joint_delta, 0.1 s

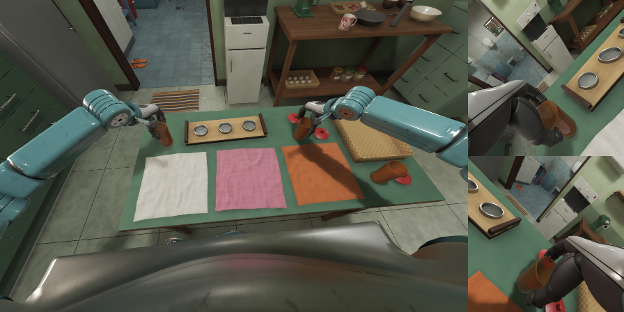R joints 56 62 -65 100 47 -50 41, 540 -339 862, 1 0 -100, 100 7 1, 77, tips 16 0 124, 21 92 125, 4 93 126. L joints 52 46 -52 105 37 -70 43, 548 232 892, 1 -1 -100, -99 11 -1, 51, tips 15 -11 124, 21 -77 125, 4 -77 125. Torso joints 308. Base. Camera 135 -7 1347, 51 -5 -86, -10 -100 0

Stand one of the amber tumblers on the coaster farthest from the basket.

R500500500499501501499501t500500500i500500500m500500500 L537483505504524454490485t501489499i500508499m500505499 B500500500
